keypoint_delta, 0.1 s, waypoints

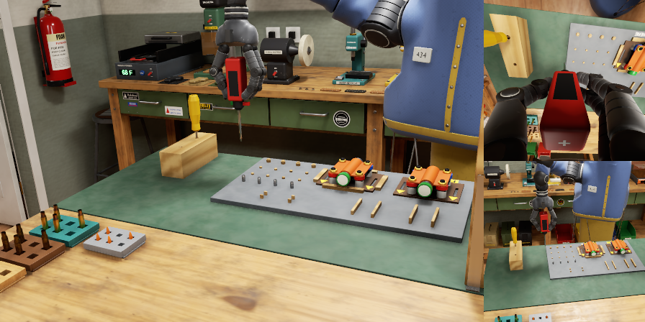R -28 287 1328, -5 99 -13, 90 -2 -43, 36, tips 0 -29 177, 15 29 178, -15 30 178. Camera 515, -2 34 94, 100 6 0

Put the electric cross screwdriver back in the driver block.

R424500522511499493484500507t500522492i500482495m500483495
